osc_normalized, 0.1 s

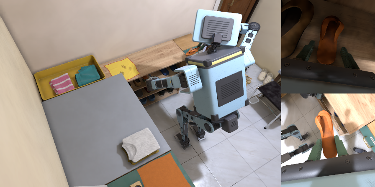R 439 -180 431, 15 42 -90, 94 -34 0, 35. L 620 235 19, 79 1 -61, 1 -100 -1, 72. Base. Camera -636 1046 1754, 52 -31 -80, -47 -88 4

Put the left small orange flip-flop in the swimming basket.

[0.000, 0.000, 0.000, 0.000, 0.000, 0.000, 0.52, 0.000, 0.000, 0.000, 0.000, 0.000, 0.000, -0.30, 0.000, 0.000, 0.000]
